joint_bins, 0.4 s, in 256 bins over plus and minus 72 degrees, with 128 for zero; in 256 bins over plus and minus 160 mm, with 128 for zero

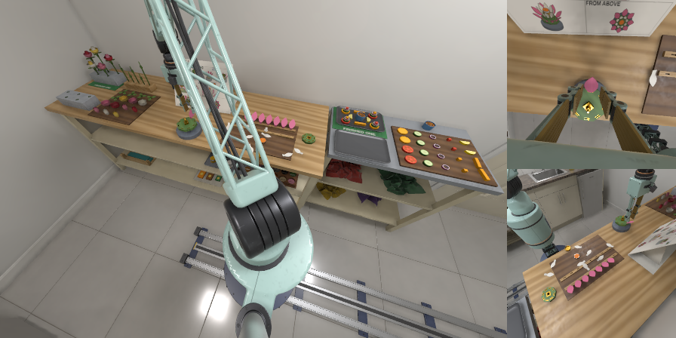R joints 44 45 91 1 43 47, 644 -588 131, 1 0 -100, -100 3 -1, 45. Torso joints 166. Base. Camera 3 141 745, 18 -55 -81, -95 -31 0

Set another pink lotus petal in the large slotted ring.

138 125 129 130 131 115 65 128 128 128 128
